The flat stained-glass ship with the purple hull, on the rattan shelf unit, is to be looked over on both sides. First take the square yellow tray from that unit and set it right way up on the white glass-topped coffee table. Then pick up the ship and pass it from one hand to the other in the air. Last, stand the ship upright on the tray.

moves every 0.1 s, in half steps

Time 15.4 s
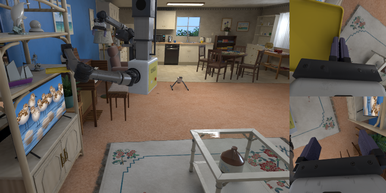C520 R395523711486595473401488508094e461521759 L343582640479588542590500544002e398573560

B501499513
B501498518
B501497524
B501496529
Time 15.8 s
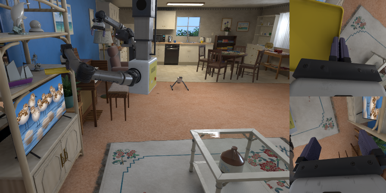C520 R393523707487595473401488504094e457521758 L345582634477588541587500548002e404573557

B501496535
L500498500 B501495540
B501495545
B501493549
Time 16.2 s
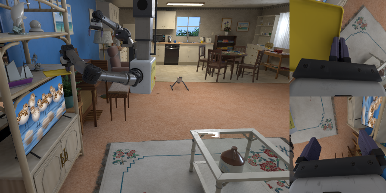C520 R389523697490595471401488493094e448521755 L350582619472588538581500558002e417573549

B501492554
B502491558
B501490562
B500489567
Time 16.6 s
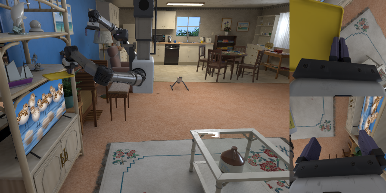C520 R387522683495595470404488476094e435521749 L361582599466588533571500571002e439573541

B500488571
B500487574
B498486576
B497485579
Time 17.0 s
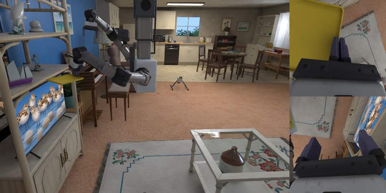C520 R388522665501595470411488457094e421521740 L380582578460588526555500584002e468573537

B496483582
B495483585
B494483587
B493482588
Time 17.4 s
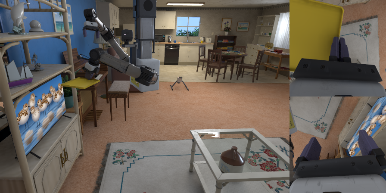C520 R396523646509595471424488437094e409521727 L409582560455588515533500594002e504573541

B491482589
B490483590
B489483591
B488484591
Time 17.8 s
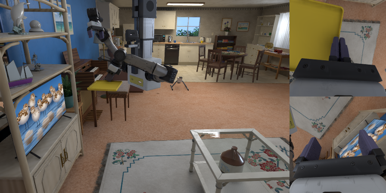C520 R410523629516595474443488419094e402521711 L445582549453588503507500600002e542573556

B486485591
B485486591
B485486590
B485488588
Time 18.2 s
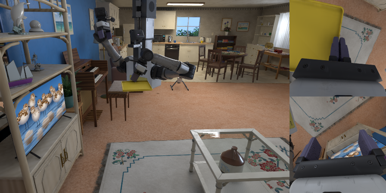C520 R431523617522595479465488407094e402521694 L485582549454588491481500598002e577573581

B484490587
B485491585
B485492584
B485494581
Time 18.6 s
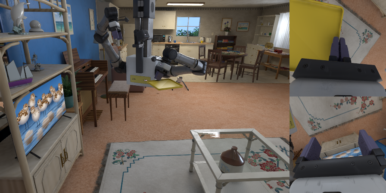C520 R454523611526595485489488401094e408521679 L524582558457588480458500591002e605573611

B486495578
B487496576
B487497572
B488498568
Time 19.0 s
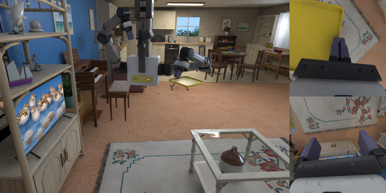C520 R478523610529595491511488401094e418521666 L557582574463588471439500579002e625573643

B489499564
B491500561
B492500557
B493500552
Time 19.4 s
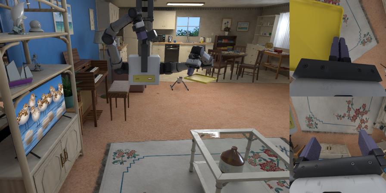C520 R498523612530595497528488405094e428521656 L582582590468588465426500567002e637573671

B493500547
B494500542
B495501537
B496501532
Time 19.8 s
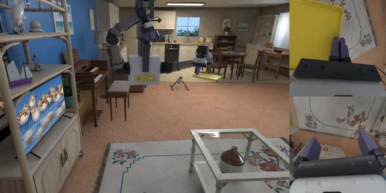C520 R511523615530595500540488409094e437521651 L598582605473588461418500557002e642573691

B497500527
B498500522
B499501516
B499501510
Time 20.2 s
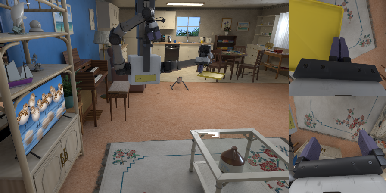C520 R519523617530595502546488412094e442521648 L606582612476588460415500552002e644573702

B499500505
hold
hold
hold
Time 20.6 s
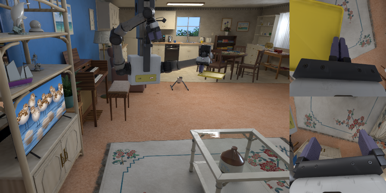C520 R520523618530595503547488412094e443521648 L607582613476588459414500551002e644573703

hold
hold
L504512502500498500500
L508530507500496500500
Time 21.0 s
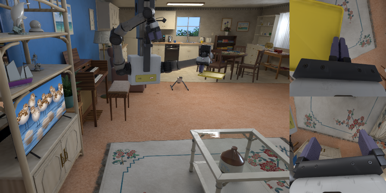C520 R520523618530595503547488412094e443521648 L607583613476588459414500551002e644573703

L514560512500492500500
L519584515499488498500
L525600519499486498500
L526606521500486500500
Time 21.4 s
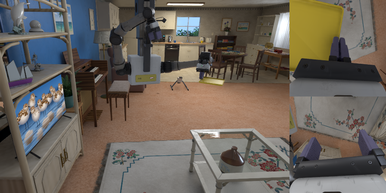C520 R520523618530595503547488412094e443521648 L611599616479588457410501544002e648581710

L526608521500486500500
L526610521500486500500e512534541
L526608521500484500500
L527608522502484499500
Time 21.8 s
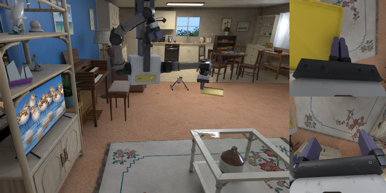C520 R520523618530595503547488412094e443521648 L616622621483588455406500534002e650589718

L527608522502486499500
L526610521499486498500
L526610521499486498500
L527608522500484500500
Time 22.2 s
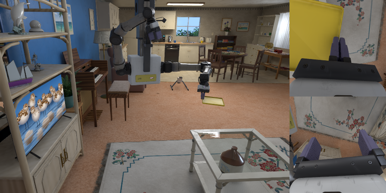C520 R520523618530595503547488412094e443521648 L621645625488588454403500525002e651596724

L529608521500484500500e501520512
L529608521499484498500e499520506
L527608519500486497500e500518500
L527608522502486499500
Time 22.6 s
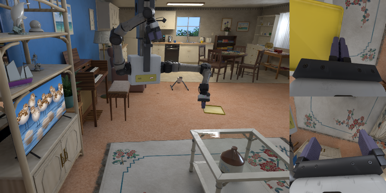C520 R520523618530595503547488412094e443521647 L627667629493588453401500514002e651600725

L529608521500488500500
L529608521500490500500
L529608521500492497500
L529606521500492497500
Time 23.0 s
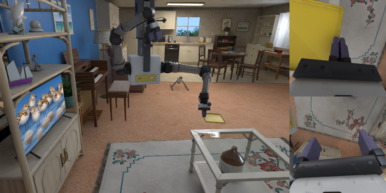C520 R520523618530595503547488412094e443521648 L633690633497588453400500507002e651606722

L530606522499492498500
L530608522500492500500e491538472
L531608521500492500500e488542469
L530606520500492497500e485552471
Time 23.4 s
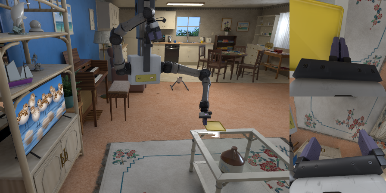C520 R520523618530595503547488412094e443521648 L639713638499588453400499501002e649615717

L530606522500490497500
L529604521499490498500
L526598518
L520588513502496499500
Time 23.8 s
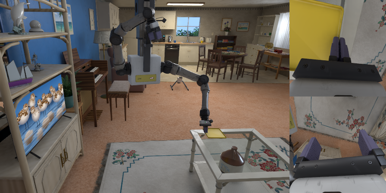C520 R520523618530595503547488412094e443521648 L644735642501588453400499496002e644628712

L512574506502496499500
L506560501
L503544500
L503530500
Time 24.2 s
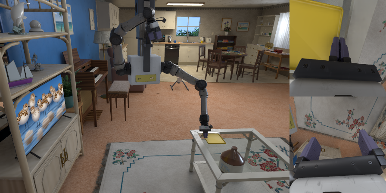C520 R520523618530595503547488412094e443521648 L646748643502588453400500494000e639637707

L503518498
L502510499
L500506500
L498500501500500500500
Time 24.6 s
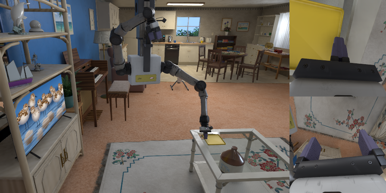C520 R520523618530595503547488412094e443521648 L646750642503588453400500494000e638639706

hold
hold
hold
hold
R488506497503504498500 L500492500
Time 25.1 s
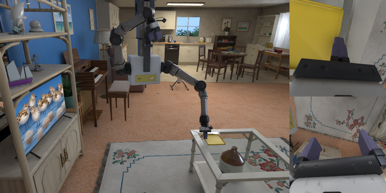C520 R520523618530595503547488412094e443521648 L646750643502588453400500494000e638639706

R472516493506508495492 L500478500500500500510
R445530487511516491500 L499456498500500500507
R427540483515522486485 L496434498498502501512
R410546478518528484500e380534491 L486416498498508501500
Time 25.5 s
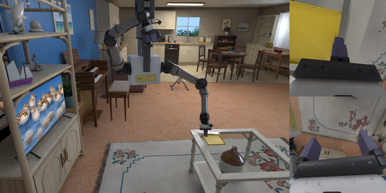C520 R510528615536593506537491407094e429525645 L646741642502588453400500495001e642633711

R406550479518528484479e379540500 L472408499497514502516
R402552477517530482500e378548505 L455404497494522502500
R403556476513530480491e380556511 L442402497492530503516
R403556476507532480500e382560520 L434402495492534503500
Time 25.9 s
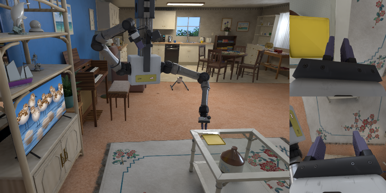C520 R490539611550586506515499401066e404534646 L637722642494586450400499509021e648620718

R405554477503532480495e387564526 L434402495491534504505
R402552477500534480500e394568533 L432404497491532504500
R401548475498534481500e404570539 L432404497492532506505
R398540475498536484500 L431404495494534505500
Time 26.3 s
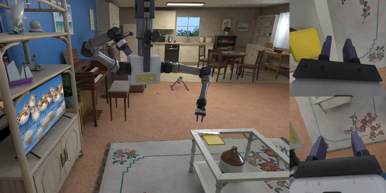C520 R470550606562578493491498400061e381548653 L624701641480583448405498532031e651608723

R394534473496536488496 L431400495491534504505
R391528473494538489500 L432402497491534504500
R389526474494538492500 L433402498491534504505
R389524474492538493500 L432402497492534503500
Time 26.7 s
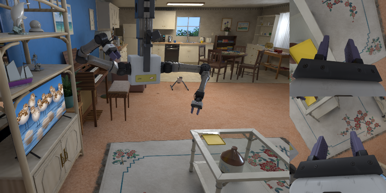C520 R447556600564572473465497406057e366564661 L610681641466579449415498553041e651602729

R389526474492538493497e455588530 L432404497492534503504
R387526474493538490500e462586529 L435408497494532505500
R385526472493538490500e467578536 L445416497494530505500
R388524475492538493500e474566535 L459436499495522504500
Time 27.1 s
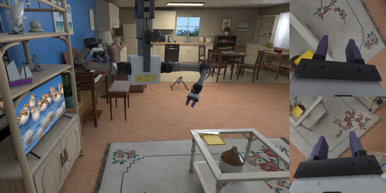C520 R424562595558566453441495420054e358581668 L597662640453576454430499571045e652599731

R388524475492540493497 L472460499497514502500
R387524474494540492500 L486480498
R385524472493538490500 L494494499498502501500
R385524475491538492500
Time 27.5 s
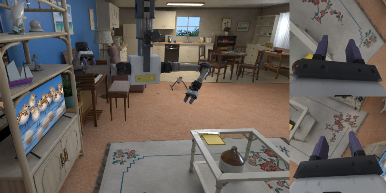C520 R401567590547560435421496439051e354593675 L594656640450575456434500575045e652598731

R386526476491538492497
R386524476494540492500
R385522475494540492500e498536517
R387516481494538495500
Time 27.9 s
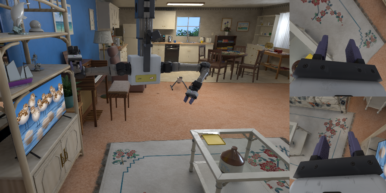C520 R377572585530554422407499464048e353602681 L594657640450574456434500575045e652598731

R391512486495538496500
R396502492498540497500
R396496496499540498500
R398490498498540501500
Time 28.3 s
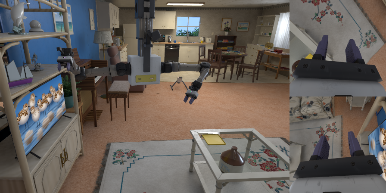C520 R354573583509552415400501491048e352604683 L594656640450574456434500575045e652598731

R399490499500540503500
R400488498500540500500e503490490
R400490498500540500500e503488485
R400488501500540500500
